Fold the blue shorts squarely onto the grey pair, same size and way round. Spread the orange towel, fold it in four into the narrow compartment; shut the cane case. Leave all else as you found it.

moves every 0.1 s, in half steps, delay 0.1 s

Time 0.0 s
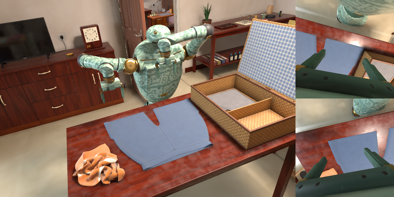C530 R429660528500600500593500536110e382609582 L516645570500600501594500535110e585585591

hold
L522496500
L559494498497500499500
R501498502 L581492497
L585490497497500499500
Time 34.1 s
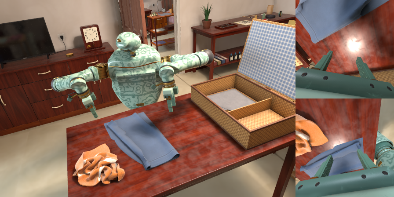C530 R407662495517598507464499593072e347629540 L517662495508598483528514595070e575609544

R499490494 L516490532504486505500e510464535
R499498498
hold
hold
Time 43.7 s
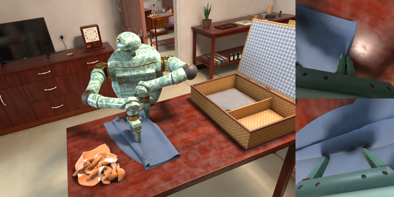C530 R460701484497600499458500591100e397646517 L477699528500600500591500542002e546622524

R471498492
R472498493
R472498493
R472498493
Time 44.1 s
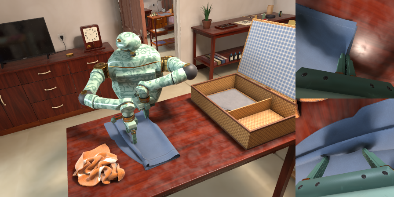C530 R454701482497600499458500591100e392646518 L477699528500600500591500542002e546622524

R471498492
R471500492
R472500493
R472498493
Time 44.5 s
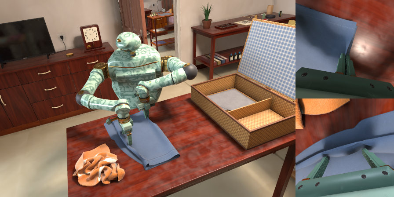C530 R448701480497600499458500591100e388646518 L477699528500600500591500542002e546622524

R474498492
R474498492
R472498493
R472498493
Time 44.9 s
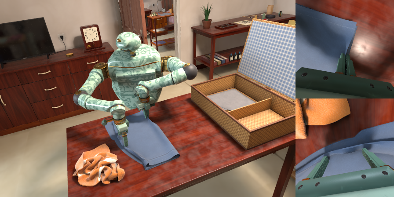C530 R442700478497600499458500591100e384646519 L477699528500600500591500542002e546622524

R472500493
R472500493
R475498494
R477496493
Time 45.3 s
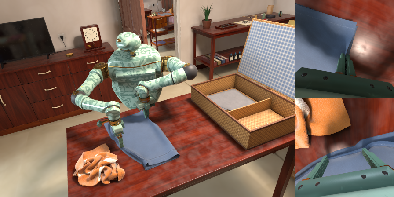C530 R436701477497600499458500591100e379646521 L477699528500600500591500542002e546622524

R477496493
R478496495
R480496494
R480494494
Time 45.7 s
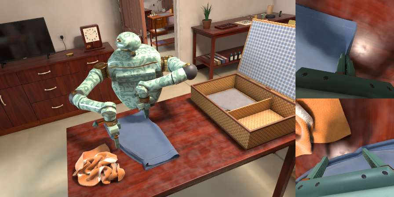C530 R431700475497600499458500591100e376646522 L477699528500600500591500542002e546622524

R480494494500500500497
R482486495
R488478497500500500496
R490474498
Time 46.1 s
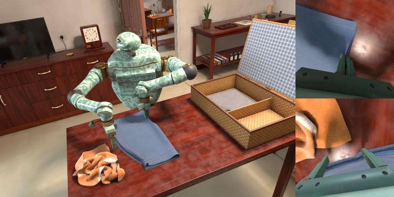C530 R427698474497600499458500591093e374645522 L477699528500600500591500542002e546622524

R490474498498500501497
R488474499
R491476500
R495484498
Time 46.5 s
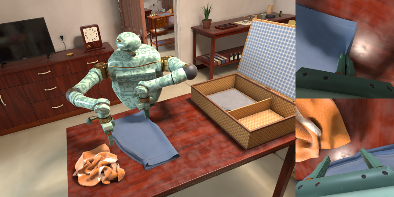C530 R424692473497600498458500591090e372642523 L477699528500600500591500542002e546622524

hold
hold
hold
R502496504502512499497 L501500502500500500510
R503492505501526497494 L501502502500500500518
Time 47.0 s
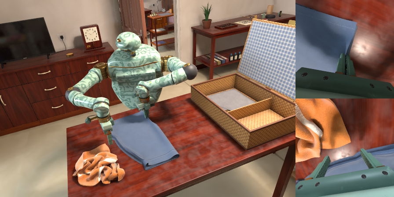C530 R424691473497600498458500591090e372641523 L477699528500600500591500542002e546622524

R504490505501530497500 L501504502
R504490505501530497496 L501504502500500500510
R504492505500530496500
R504492505500530496496
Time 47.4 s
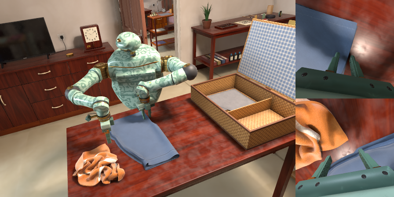C530 R425690474498600500478500597080e372639523 L477700529500600500591500542030e547622524

R505492506501532497500 L502490499
R508490507501532497495 L504478498500500500504
R508490507503532496500 L505474497500502500500
R508492507503534496495 L504472498
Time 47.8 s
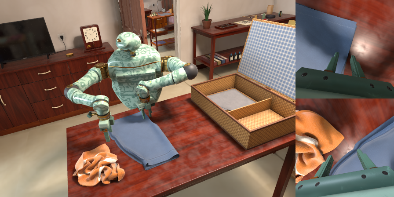C530 R426688474501600500502500600071e371636523 L477698528500600500591500542034e547621524

R510492506501532497500 L504472498
R508492507501532497500 L505474496500502500503
R508496507503530496500 L511484486e512498506
R508502507504530498495 L517492472499502498500e522508505
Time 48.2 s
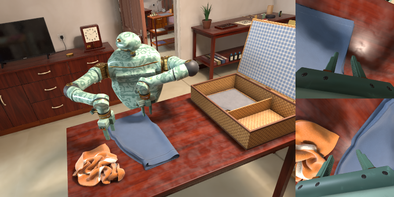C530 R428686476503600501527498596066e371634523 L478692527500600500591500541037e549617526

R510506506504528498500 L519496466
R510504506502528499497 L518496469500502500500
R507504505502528499500 L518494469500502500500
R507504505503528496500 L518494469500502500503
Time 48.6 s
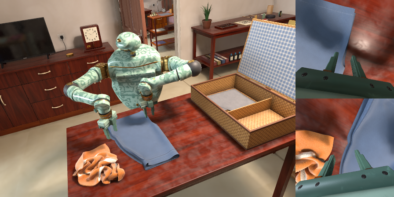C530 R430687477504600502548496588058e372633523 L482691520500600500592500540037e553619527

R507504505503528496500 L518496469500502500500
R507504505502528499495 L518496469
R510504506502528499500 L518494469498502501500
R510504506504528498497 L518496469497504499500
